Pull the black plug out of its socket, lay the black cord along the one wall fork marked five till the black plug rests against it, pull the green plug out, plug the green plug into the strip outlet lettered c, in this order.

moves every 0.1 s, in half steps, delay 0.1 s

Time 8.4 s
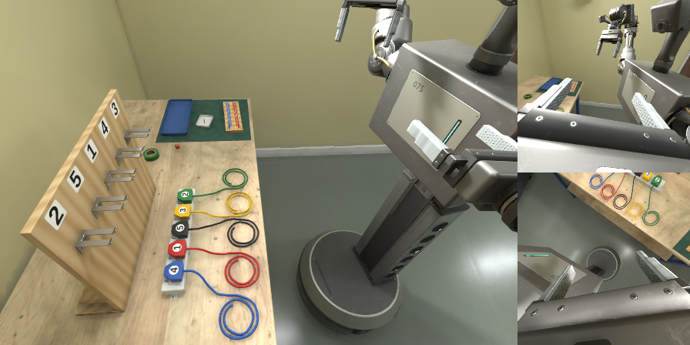C546 R566558419485590459419512557110e604507512 L573555327491507599599510508110e608608240

hold
B500500496
B500500486
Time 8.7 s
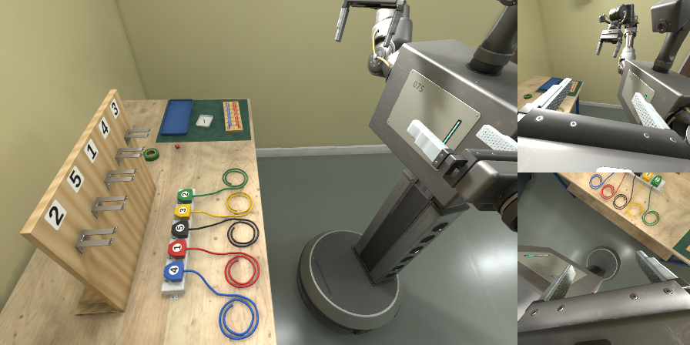C546 R566558419485590459419512557110e604507512 L573555327491507599599510508110e608608240

B500500471
R501500503 B500500456
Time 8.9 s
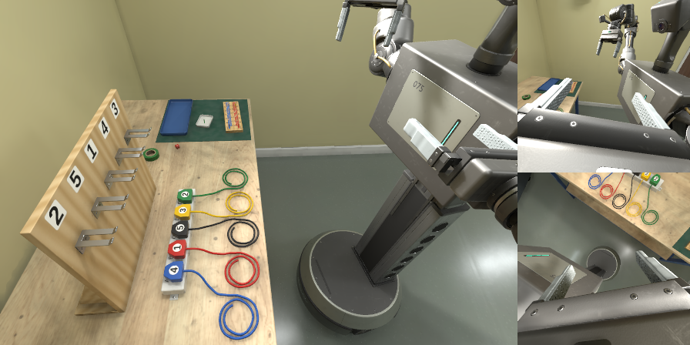C546 R567558420484590460420512559110e606507512 L572555328493507600599510506110e606608241

R500500504 L498500505 B500500445
B500500435
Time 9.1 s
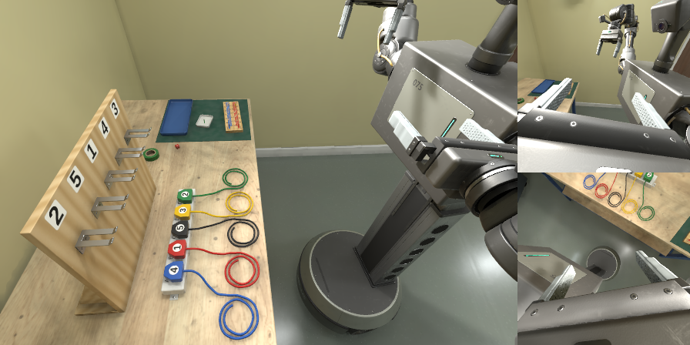C546 R570558427480590462426512566110e618507515 L566555335502507600599510497110e591608245

B500500428
B500500423
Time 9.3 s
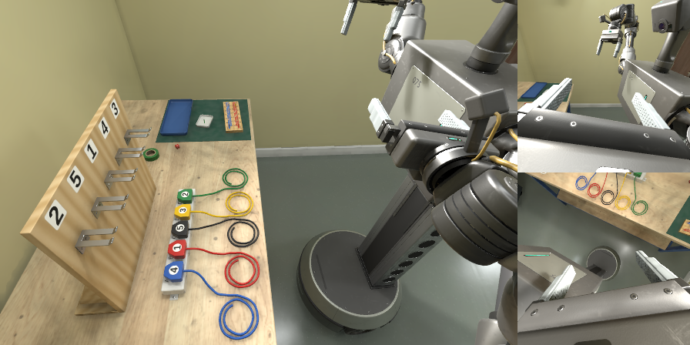C546 R574558434476590464433512574110e631508517 L560555344513507599599510487110e575608251

R502500500 B500500423
B500500425
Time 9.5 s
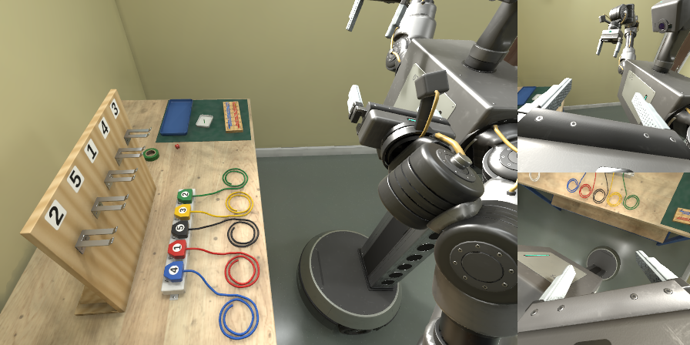C546 R578558440473590466440512579110e638508517 L556555350521507598597510478110e568608255

B500500429
B500500437
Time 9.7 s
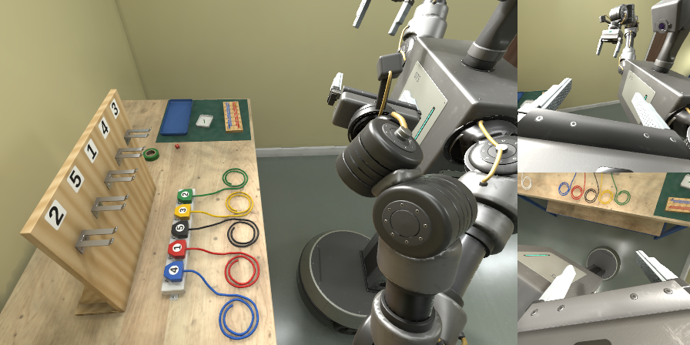C546 R583558446470590469449512585110e652508517 L552555360531507595594510468110e553608264

B500500447
B500500460
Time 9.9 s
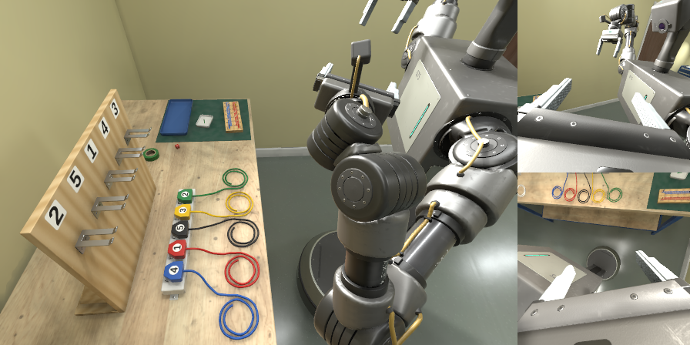C546 R589558452466590472458512590110e668508514 L549555369541507591590510458110e537608276

B500500473
R498500498 L500500496 B500500488
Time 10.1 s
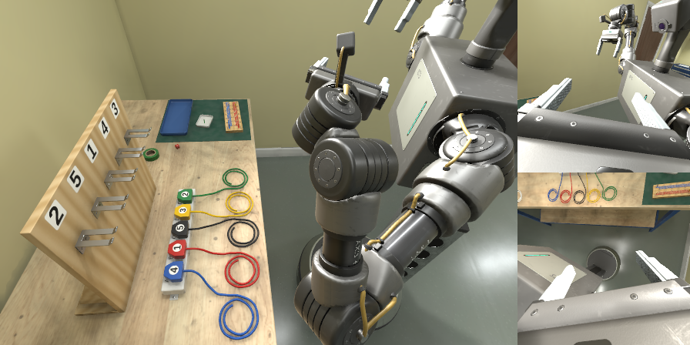C546 R592558454465590474462512592110e673508513 L548555373545507589588510454110e532608281

hold
hold
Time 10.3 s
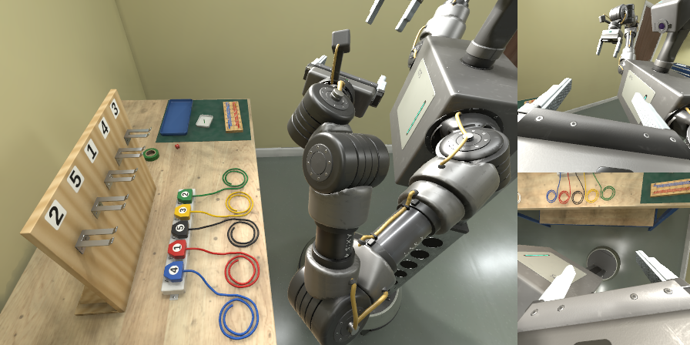C546 R592558455465590474462512592110e674508512 L548555374546507589588510454110e531608282

hold
hold
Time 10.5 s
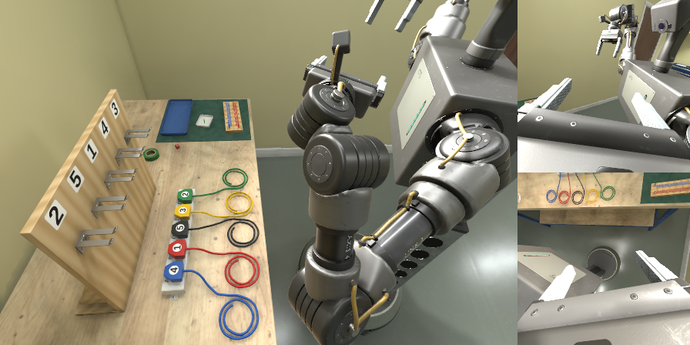C546 R592558454465590474462512592110e674508512 L548555373546507589588510454110e531608281

hold
L488510501498490498460
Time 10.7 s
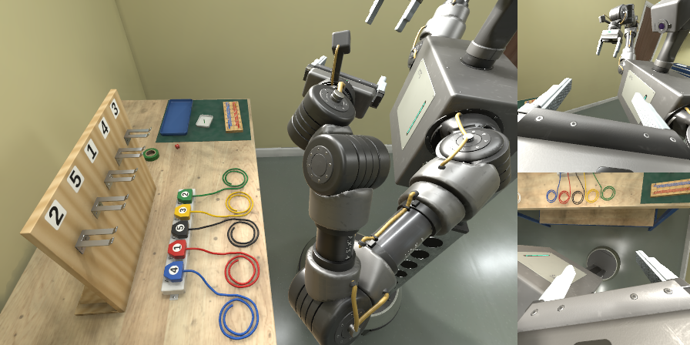C546 R592558454465590474462512592110e674508512 L548555373546507589588510454110e531608281

L472520501496480496460
L456534503491470493460
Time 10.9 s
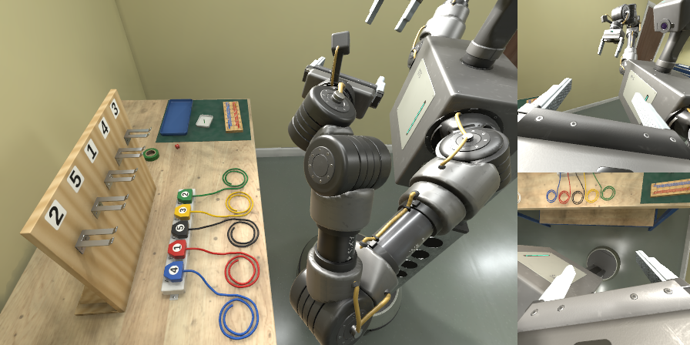C546 R592558455465590474462512592110e674507512 L547556374542507590590509457106e532608281

L448542504489464491460
L440550507487460491471
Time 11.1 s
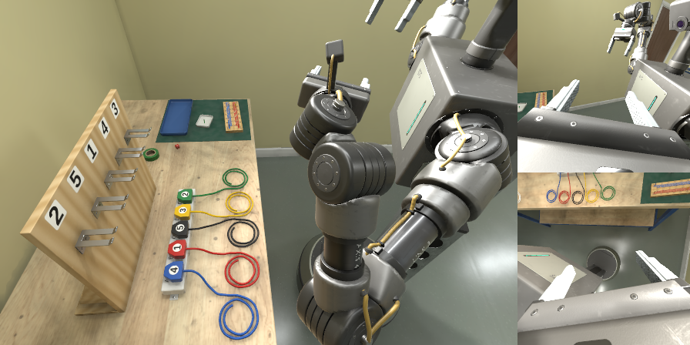C546 R592558454465590474462512592110e673508512 L542560374533509594594505467077e535608277

L438552507487460491500
L436558505487460491500
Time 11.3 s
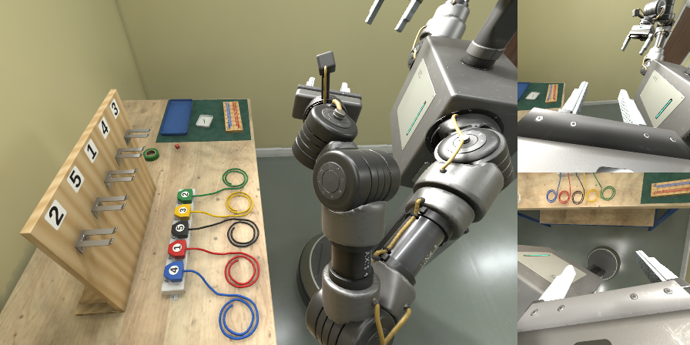C546 R592558454465590474462512592110e673508512 L536564374520512597598501479056e538609274

L434560503487458491500
L434564501487458491500
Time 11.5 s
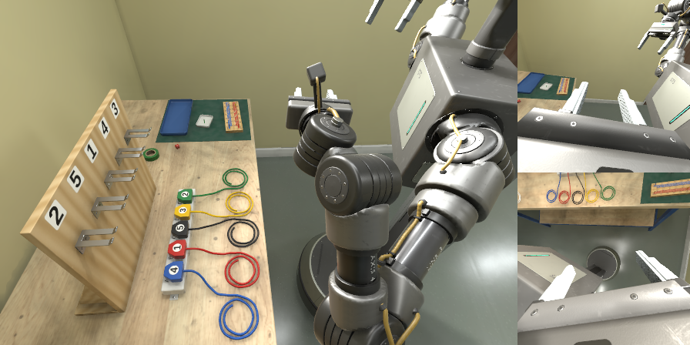C546 R592558454465590474462512592110e673508512 L530570375508516598600497492056e541609271

L432566500487458491500
L431568496487458491500
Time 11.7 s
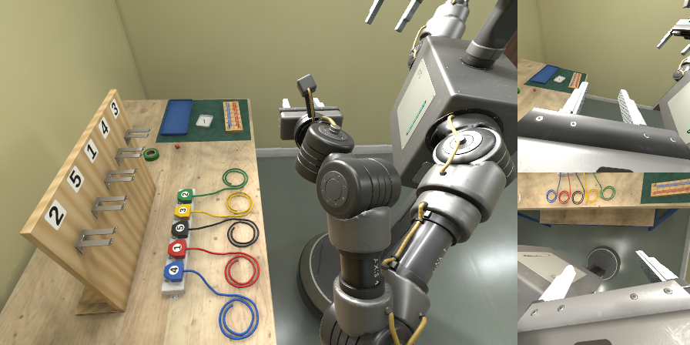C546 R592558454465590474462512592110e674508512 L524576375494520598600495507056e543609269

L431568494487458491500
L430572490487458491500
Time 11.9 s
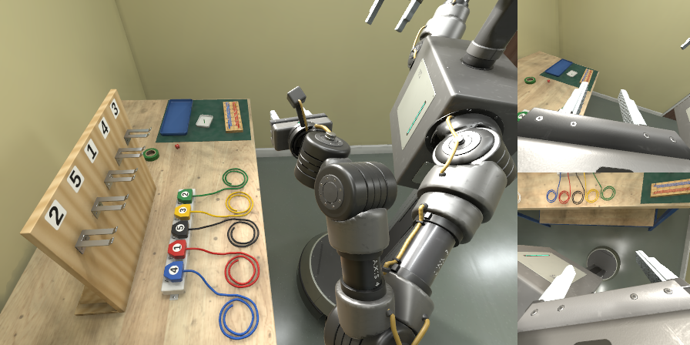C546 R592558454465590474462512592110e674508512 L517583374482525595598492521056e544610268

L432574488489458493500
L432576484489458493500
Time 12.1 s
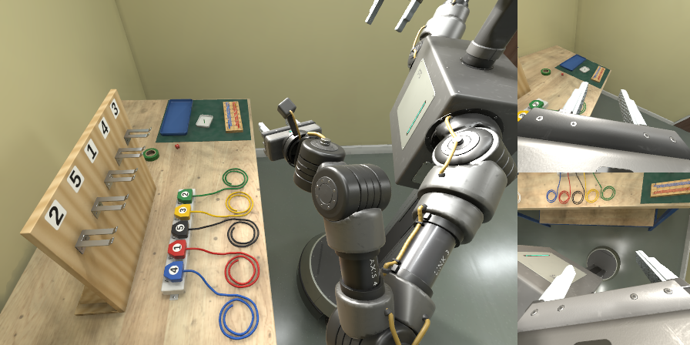C546 R592558454465590474462512592110e674508512 L510590373470529591594491534056e545611268

L431576480489458493500
L431576478489458493500e498530518
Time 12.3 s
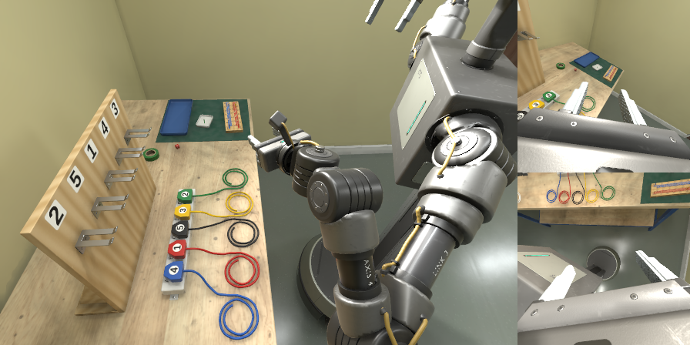C546 R592558454465590474462512592110e674508512 L503597371458533585588490547056e546613268

L433576477491458493500
L435578477491456493500
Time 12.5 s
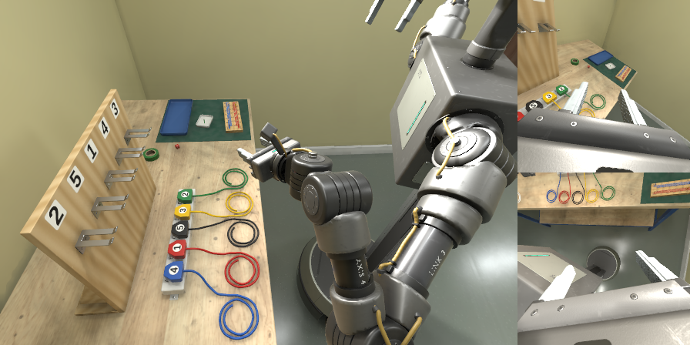C546 R592558454465590474462512592110e674507512 L497605369448537577580490559056e546616269

L435578475491456493500
L435578475491456493500e492524521
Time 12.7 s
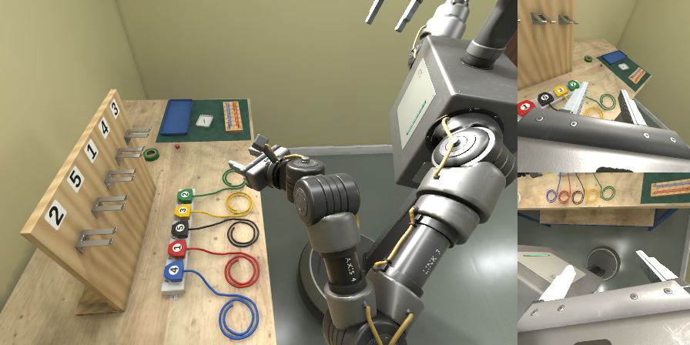C546 R592558454465590474462512592110e673507513 L490612367438540568570490570056e546619272

L437578473491458493500e492518519
L437578473491456493500e487522528
